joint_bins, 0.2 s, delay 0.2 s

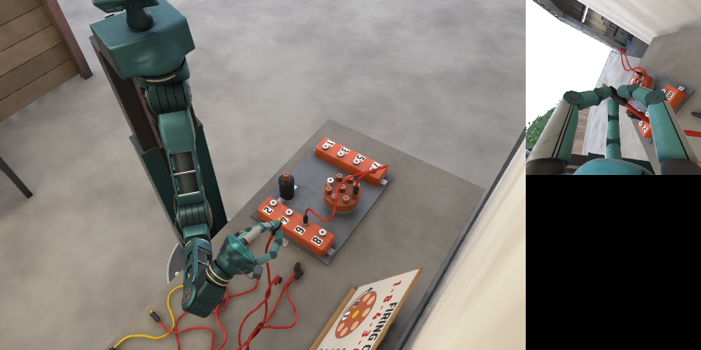R joints 24 33 72 133 -103 124, 487 37 342, -13 99 -7, -6 -8 -100, 13, tips 0 -13 152, 14 8 152, -13 8 151. Torso joints 709. Base. Camera 943 -224 1180, -56 31 -77, 56 83 -8

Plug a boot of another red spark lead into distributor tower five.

128 129 132 138 138 133 0 128 128 128 128 128 128 128 128 128 128 128 128 128
